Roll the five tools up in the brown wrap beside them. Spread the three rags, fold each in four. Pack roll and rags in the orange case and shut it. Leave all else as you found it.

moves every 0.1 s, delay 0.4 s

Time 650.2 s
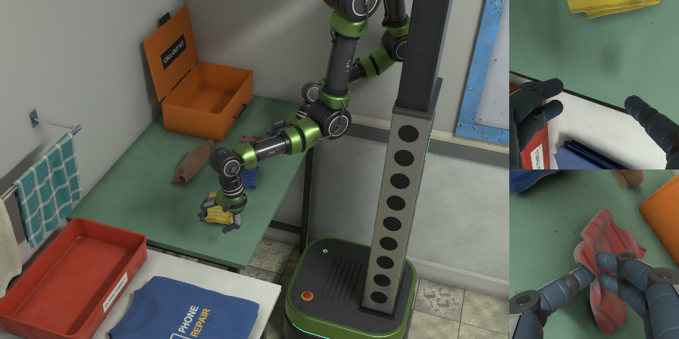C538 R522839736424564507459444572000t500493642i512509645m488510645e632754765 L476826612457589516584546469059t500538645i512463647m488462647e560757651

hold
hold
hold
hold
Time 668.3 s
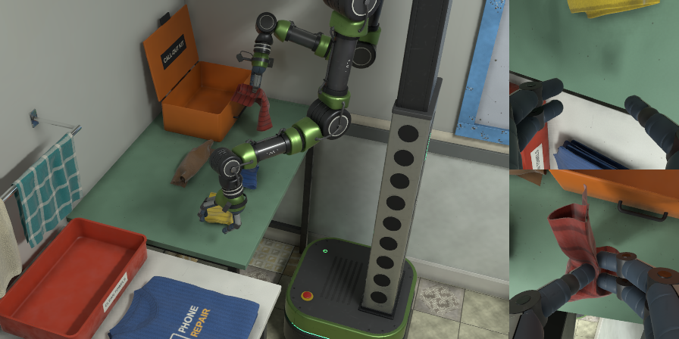C538 R506797761484599506504494600000t500493643i512510645m488509645e599757760 L476826612457589516584546469059t500538645i512463647m488462647e560757651

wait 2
R503500503502498500500
R504500507505496500500
R507500511509492499500
R509500513511489498500
R510500515513487498500
R510500515514487498500
R510501516514487497500
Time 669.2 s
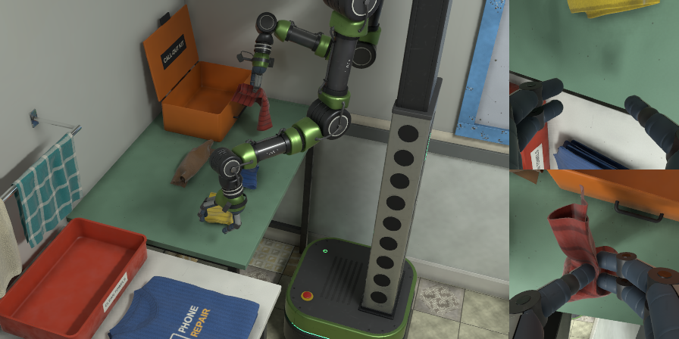C538 R506797762484598509501491600000t500493643i512510645m488509645e599757760 L476826612457589516584546469059t500538645i512463647m488462647e560757651

R510501516514487497500
R510501516513487498500
R511500516513487498500
R512501516512486499500
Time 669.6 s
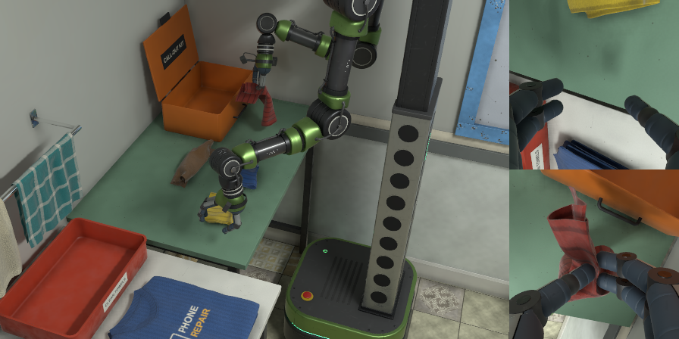C538 R510797768484596522485475596000t500493643i512510645m488509645e599758760 L476826612457589516584546469059t500538645i512463647m488462647e560757651

R514502516511485500500
R516503516509484501500i500491497
R518503516508484502500
R519503516506483503500
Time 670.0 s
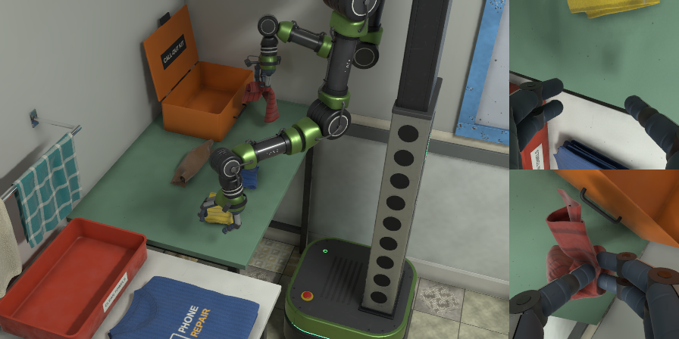C538 R513798774482591536467460586000t500493643i512510645m488509645e602758759 L476826612457589516584546469059t500538645i512463647m488462647e560757651

R520503516505482504500t500508496
R521504516504482504500
R521504516504482504500
R521504516504482504500
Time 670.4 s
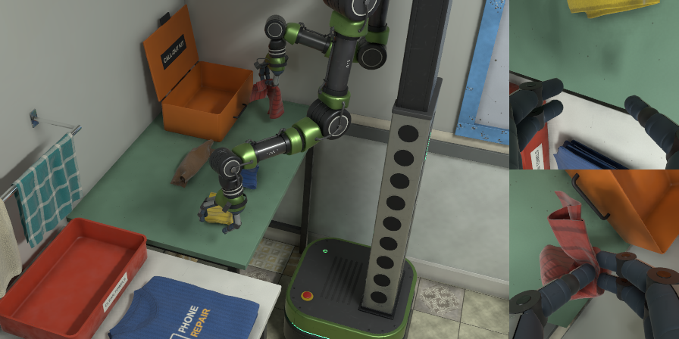C538 R518799779474588540454452575000t500493643i512510645m488509645e607758758 L476826612457589516584546469059t500538645i512463647m488462647e560757651

R520505516505482504500
R519505515504483503500
R518506512504484502500t500508497
R513508507503486501500
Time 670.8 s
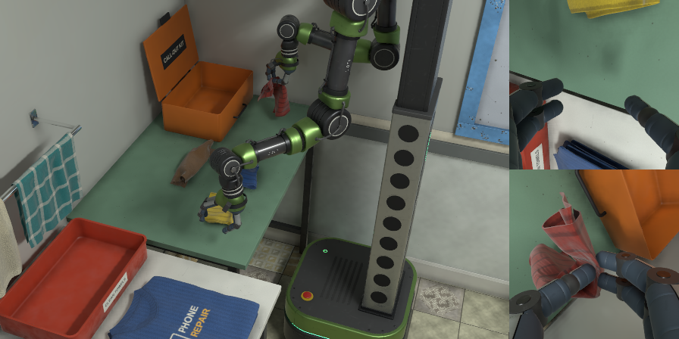C538 R525800785461584537442446560000t500493642i512510646m488509645e618757756 L476826612457589516584546469059t500538645i512463647m488462647e560757651

R508512501501489500500
R502515494500494498500m500492497
R497517489499497497500
R492517484498499496500i500490496
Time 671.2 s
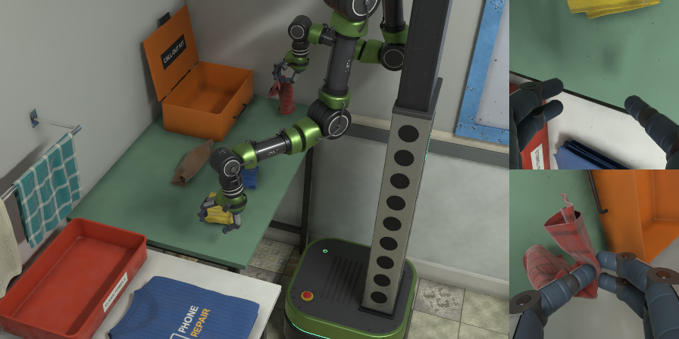C538 R531803790450581531432441543000t500493642i512510646m488509645e628755751 L476826612457589516584546469059t500538645i512463647m488462647e560757651

R490518481498499496500t500509496
R490517479497500496500
R490516479497500496500
R490516478497500496500
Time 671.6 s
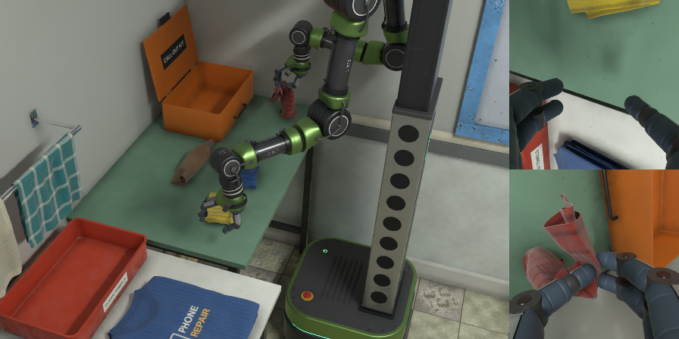C538 R531808787450582528428443539000t500493643i512510646m488508645e628755751 L476826612457589516584546469059t500538645i512463647m488462647e560757651

R489516478498500496500
R489516478498500496500
R489516479498500496500
R490516479497500496500
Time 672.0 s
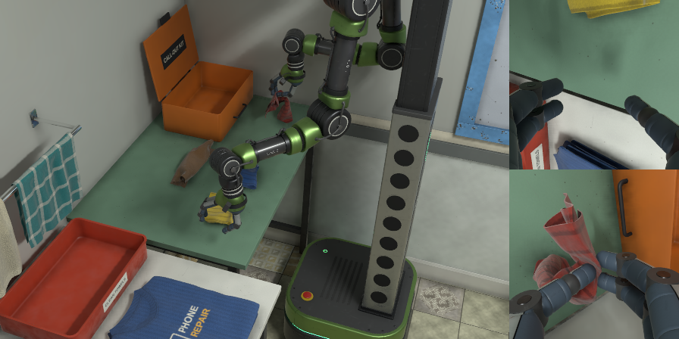C538 R527814780454585525425448540000t500493643i512510646m488508645e624756754 L476826612457589516584546469059t500538645i512463647m488462647e560757651

R490516479497500496500
R490516478497499496500
R490516478497499496500
R490516478497500496500
